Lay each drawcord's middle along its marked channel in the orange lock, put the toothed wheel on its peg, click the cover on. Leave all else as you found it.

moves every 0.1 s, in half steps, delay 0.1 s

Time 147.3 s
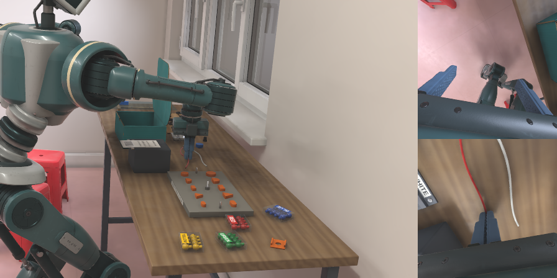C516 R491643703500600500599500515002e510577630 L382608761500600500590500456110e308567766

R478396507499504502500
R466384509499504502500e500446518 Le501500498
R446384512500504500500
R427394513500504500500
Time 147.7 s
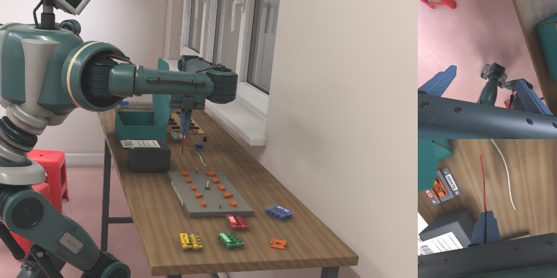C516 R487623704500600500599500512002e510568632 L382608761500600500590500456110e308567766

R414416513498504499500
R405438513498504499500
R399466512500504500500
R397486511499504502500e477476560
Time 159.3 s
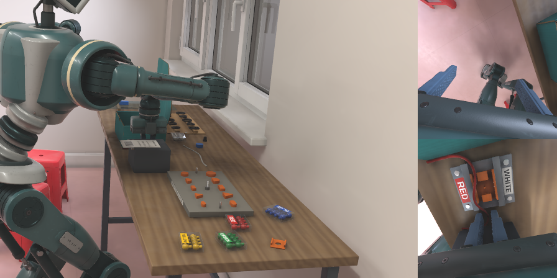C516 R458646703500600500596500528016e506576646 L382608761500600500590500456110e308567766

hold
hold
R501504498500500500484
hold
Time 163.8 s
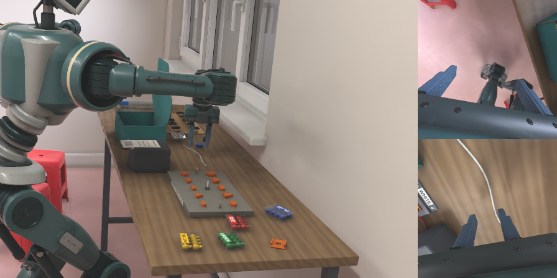C516 R499635709499600502599501510040e510570633 L382608761500600500590500455110e308567766

R514508503
hold
hold
hold
R497516505500500500478
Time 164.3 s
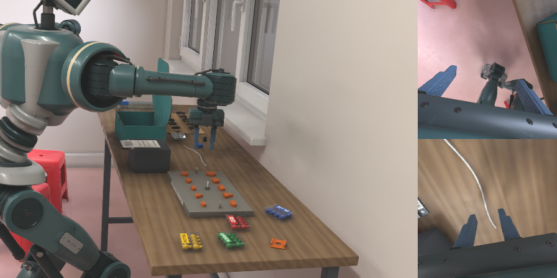C516 R503637709500600500600500510040e510571634 L382608761500600500590500456110e308567766

R497534510
R496542512
R497538510500502500500
R497530505
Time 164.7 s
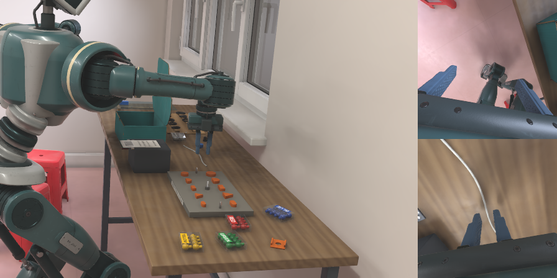C516 R503643711500600500600500510019e509574636 L382608761500600500590500455110e308567766

R500522500
R500512500
hold
R500502500500500500482
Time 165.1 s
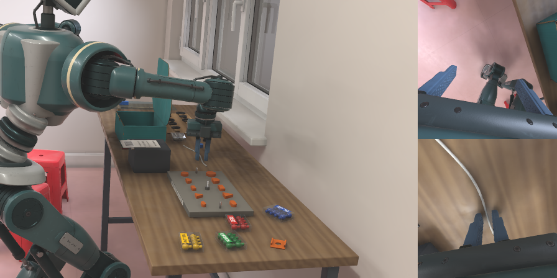C516 R502647711500600500600500509018e509576637 L382608761500600500590500455110e308567766

hold
hold
hold
hold
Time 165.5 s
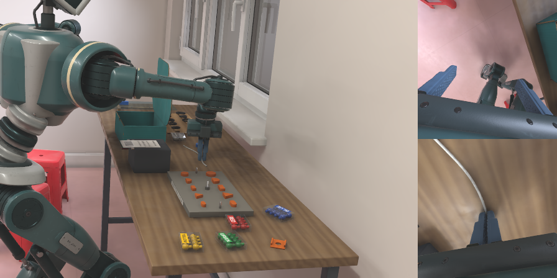C516 R503647711500600500600500509003e509576637 L382608761500600500590500455110e308567766

hold
R471472498513500493500
R445444498523500487500
R435424499529500484500
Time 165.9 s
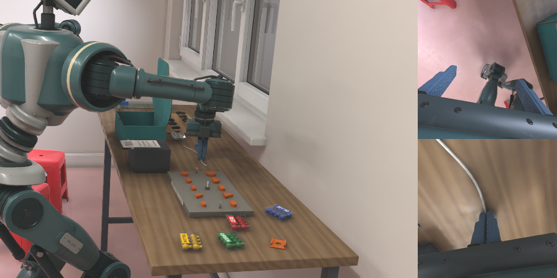C516 R502647711500600501600500509002e509576636 L382608761500600500590500456110e308567766

R435426499529500484500e505468469
R436428497529500484500e504468475
R436432497526500485500
R435452504513496480500
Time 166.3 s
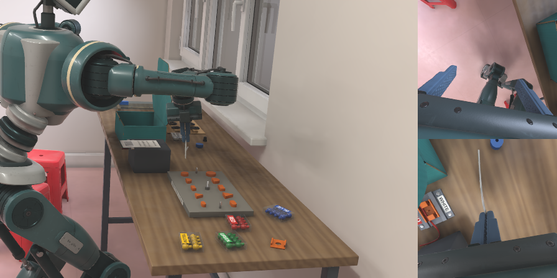C516 R487630711514596525599484507002e511569629 L382608761500600500590500455110e308567766

R434472513500490475500
R434484517492488473500
R437488516489488474500
R440500518480488482500
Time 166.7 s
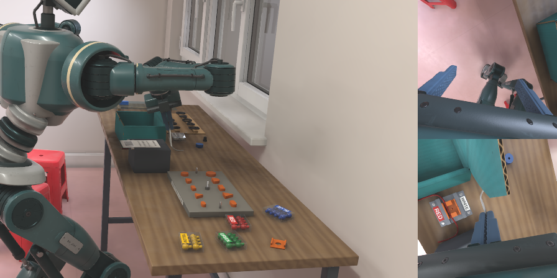C516 R473622713527591530594468511002e509565640 L382608761500600500590500456110e308567766

R446514521472490492500
R448522522468492496500
R448522522467492498500
R447520524467492498500e446500580
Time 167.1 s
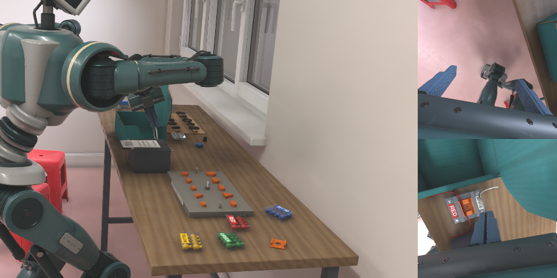C516 R462623716533592519590463523002e500563660 L382608761500600500590500456110e308567766

R453522520470490497500
R483528502477484501500
R514534482483480507500
R533538472485476510500
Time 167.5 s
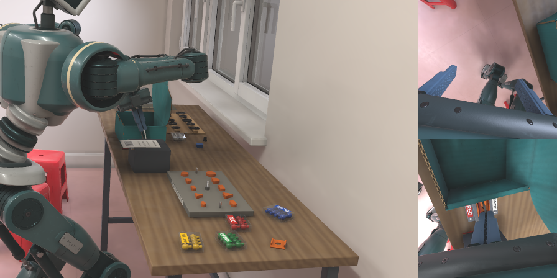C516 R452629720535594498587469539002e491565673 L382608761500600500590500455110e308567766

R534536470487478511500
R527530467494496515500
R523522462505516521500
R521518461510526524500
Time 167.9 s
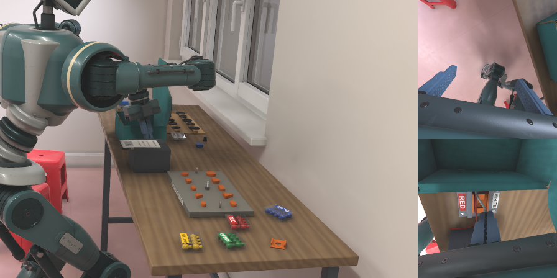C516 R459636714527596494583480552002e498569665 L382608761500600500590500455110e308567766

R520516463511526522500
R510510476509516514500
hold
R500500500
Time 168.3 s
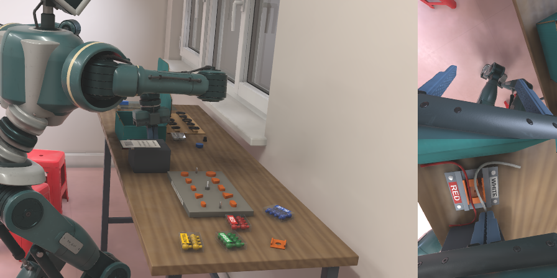C516 R463639707512599498593489536002e505573651 L382608761500600500590500455110e308567766

R502500501498500499500
hold
R500500500
R499498502500498500500
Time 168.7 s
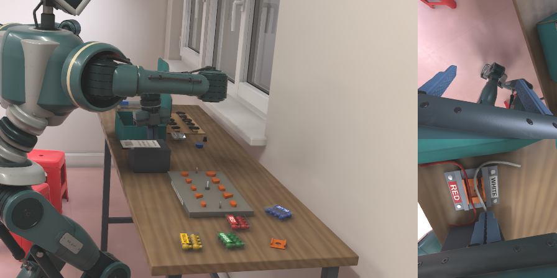C516 R463639707512599498593490536002e505573651 L382608761500600500590500456110e308567766

R501488507499488493500
R500478516499476486500
R500472521499468481500
R500474518499472481500e487470529
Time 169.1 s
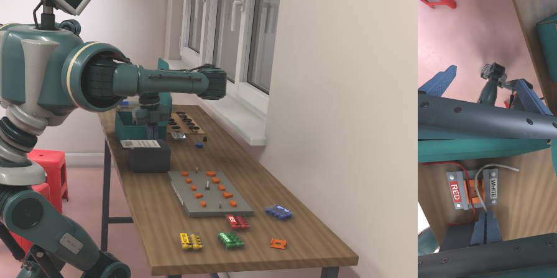C516 R463637708517599499589485544002e504571654 L382608761500600500590500455110e308567766

R500492504499490493500e492486514
R499512493502512505500e505506491
R501526485502522513500
R500526484502524513500
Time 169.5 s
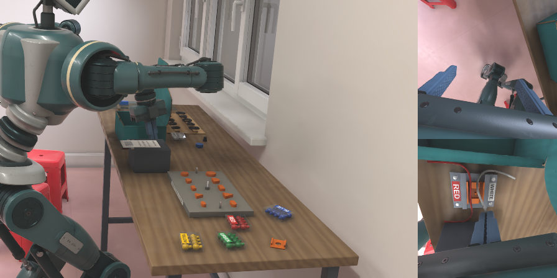C516 R463635710523597500584480551002e503568656 L382608761500600500590500455110e308567766

R500528484502528513500
R497530485501534514500
R497532485501536514500
R497528485501534514500
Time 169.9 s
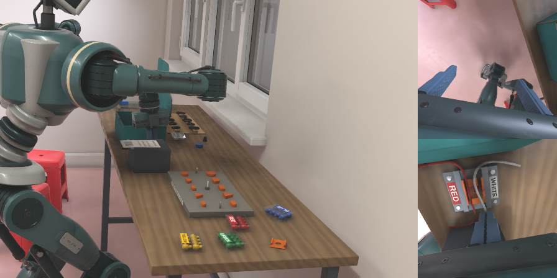C516 R462641706513599498594489532002e505573651 L382608761500600500590500456110e308567766

R498518490502522510500
R500506496500508504512
R500500500
hold
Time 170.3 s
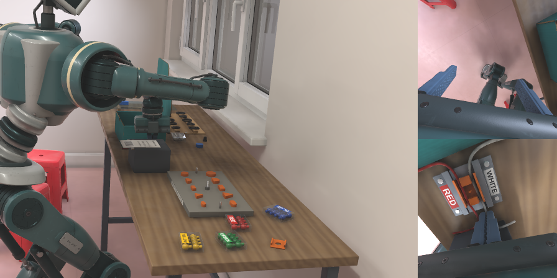C516 R462645704505600497599495516005e506577647 L382608761500600500590500456110e308567766

hold
R500498500
R500486500
R498470499500500500530
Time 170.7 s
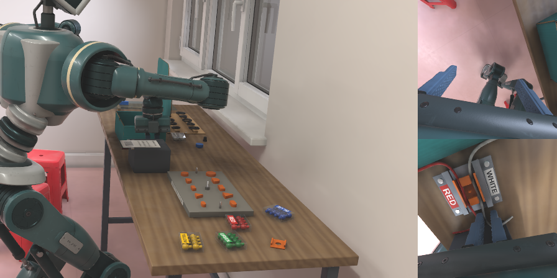C516 R462645704505600497599495516014e506577647 L382608761500600500590500456110e308567766

R499450497505498503500
R497436496511496506500
R498434495511496508500
R498440495510496507500e512468470
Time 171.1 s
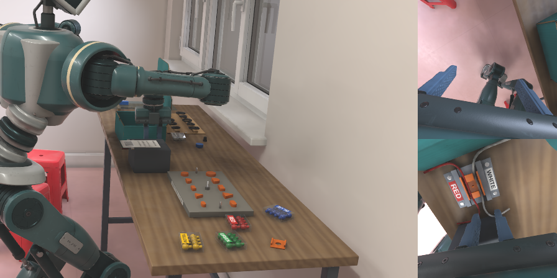C516 R462635704503600501598497518032e507573645 L382608761500600500590500455110e308567766

R500456496508496506500
R499472497506498506500
R499486497
R500496500500500500500
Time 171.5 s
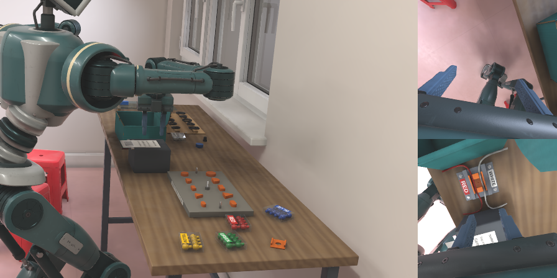C516 R462626703498600507598500520044e509568639 L382608761500600500590500456110e308568766

hold
hold
R520500504502502501500
R543500509504506500500
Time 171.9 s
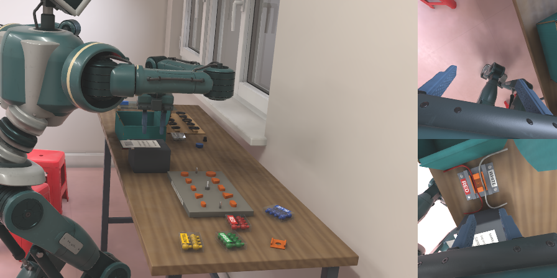C516 R462625703498600507598500520044e509568639 L382608761500600500590500456110e308568766

R568500516509510500500
R587500524512512502500
R603500537514514503500
R607500550515516501511
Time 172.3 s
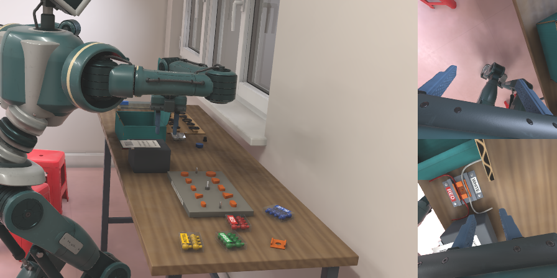C516 R475625706498599512599500514044e510569632 L382608761500600500590500455110e308568766

R597502570516516500500e498504512
R584504588516516500500e494500540
R570506603516516500500
R555508613514516499500
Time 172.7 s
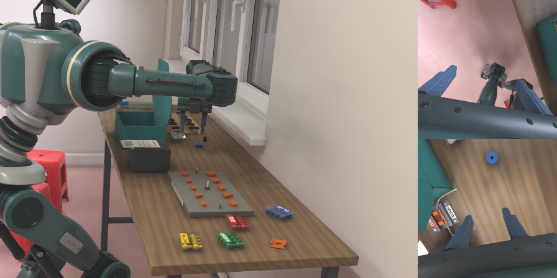C516 R495626720499597523600500502055e510570633 L382608761500600500590500456110e308567766

R541512619515516497500
R531518621517516498500
R521524622517516498500
R511528619515516497500
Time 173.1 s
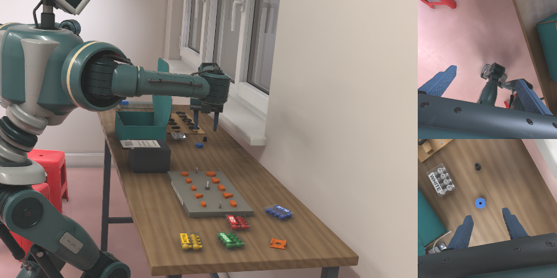C516 R504628740502595531600500492055e505574650 L382608761500600500590500456110e308567766

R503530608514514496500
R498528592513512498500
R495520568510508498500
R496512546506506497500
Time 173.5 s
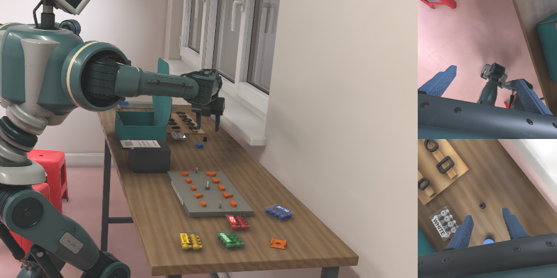C516 R507635765507591540598501481055e494579668 L382608761500600500590500455110e308567766

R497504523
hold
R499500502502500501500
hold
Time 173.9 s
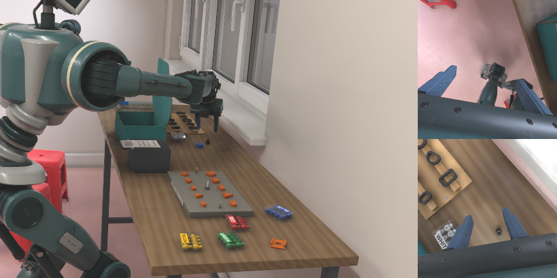C516 R506637771510590542598500478055e490580674 L382608761500600500590500455110e308567766

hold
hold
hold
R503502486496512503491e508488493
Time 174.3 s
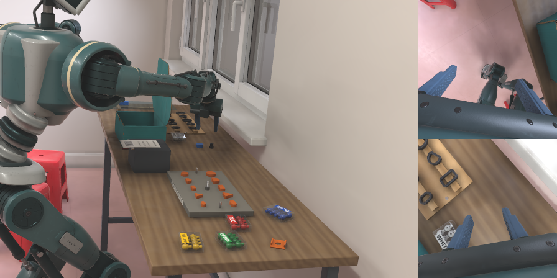C516 R506637771509590543598500478055e490580673 L382608761500600500590500455110e308567766

R506502467494526503500e519488485
R510502447487544507500e523486474
R513504434484554509500
R514504428484558509500
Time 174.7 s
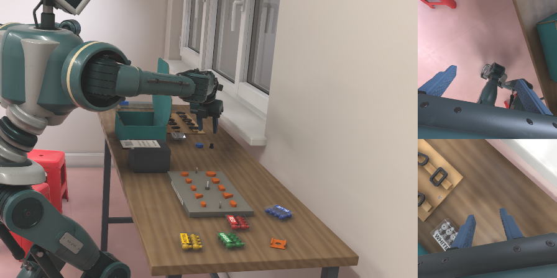C516 R507637765514592537592502461046e493578670 L382608761500600500590500456110e308567766

R512504431484554509500
R509502450489542508500
R505500469493528505500
R502500483
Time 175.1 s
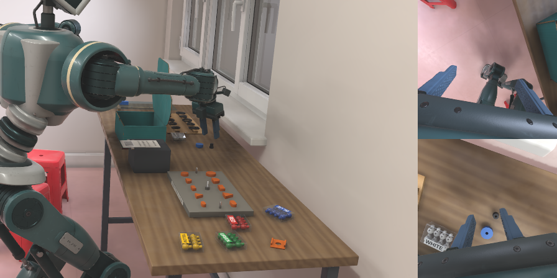C516 R510638752519596521572501430046e497576666 L382608761500600500590500456110e308567766

R500500496497504501500
hold
R499500502500500500500
hold
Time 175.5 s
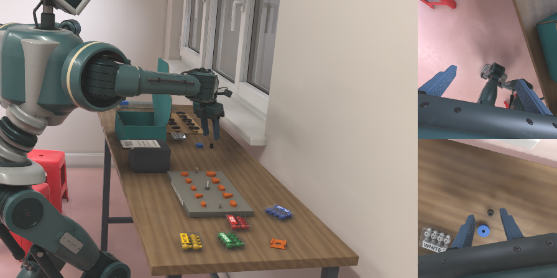C516 R510638750519597517567500426046e497576665 L382608761500600500590500456110e308567766

hold
R504512497500500500482
R505524496
R505528496
